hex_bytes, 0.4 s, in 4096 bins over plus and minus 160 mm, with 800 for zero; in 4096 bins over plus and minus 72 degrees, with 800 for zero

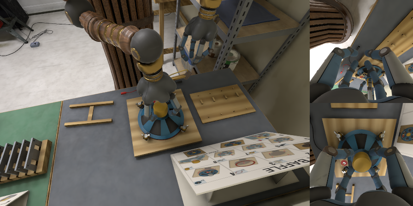R 3 512 321, 11 99 -2, -53 4 -84, 70, tips 0 -44 178, 45 0 179, 0 45 178, -46 0 179. L 157 473 566, -12 99 -11, 99 12 -2, 35, tips 0 28 179, 27 0 179, 0 -27 179, -27 0 179. Base. Camera 621, -3 83 56, 100 4 0

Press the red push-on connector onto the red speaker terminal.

7B17E06417DA7D5729B7C80087880377F8017FF7FF78A8008778027FF800800800800800800D1C800800800800800800800800800800800800800800800
